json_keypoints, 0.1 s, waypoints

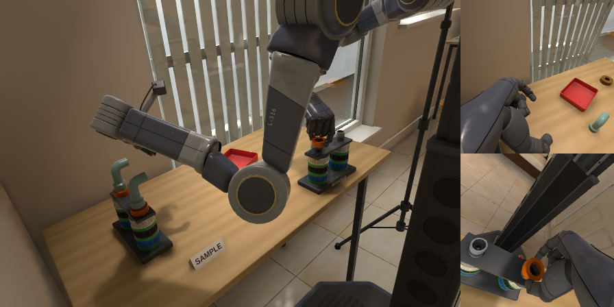R 230 -31 154, 0 0 -100, -98 18 0, 22, tips 15 21 124, 15 72 125, 7 45 62, -10 43 56, -22 42 51. L 423 321 202, -10 -59 -80, -99 17 0, 43, tips 15 -7 120, 15 -86 120, 6 -43 74, -10 -40 66, -21 -39 60. Base. Camera -208 634 534, 70 -54 -46, -65 -76 -9
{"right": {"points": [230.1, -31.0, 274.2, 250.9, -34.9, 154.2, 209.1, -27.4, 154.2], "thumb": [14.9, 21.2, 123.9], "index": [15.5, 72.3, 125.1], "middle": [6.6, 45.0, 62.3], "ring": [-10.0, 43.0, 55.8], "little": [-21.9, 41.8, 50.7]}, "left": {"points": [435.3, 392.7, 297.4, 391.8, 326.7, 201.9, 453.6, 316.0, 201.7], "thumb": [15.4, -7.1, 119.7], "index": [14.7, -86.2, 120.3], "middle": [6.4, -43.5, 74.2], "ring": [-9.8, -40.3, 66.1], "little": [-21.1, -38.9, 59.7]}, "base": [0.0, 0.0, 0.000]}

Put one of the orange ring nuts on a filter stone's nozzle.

{"right": {"points": [229.8, -31.1, 264.2, 243.3, -33.4, 144.2, 216.7, -28.9, 144.2], "thumb": [15.6, 33.0, 121.4], "index": [16.7, 59.7, 122.6], "middle": [6.6, 44.2, 62.8], "ring": [-10.1, 43.3, 55.7], "little": [-21.1, 41.0, 51.4]}, "left": {"points": [435.3, 393.3, 297.9, 391.8, 327.4, 202.2, 453.7, 316.7, 202.1], "thumb": [15.3, -7.8, 119.2], "middle": [6.4, -43.8, 73.2], "ring": [-9.8, -40.4, 65.7], "little": [-21.8, -39.9, 58.7]}, "base": [0.0, -0.1, 0.000]}
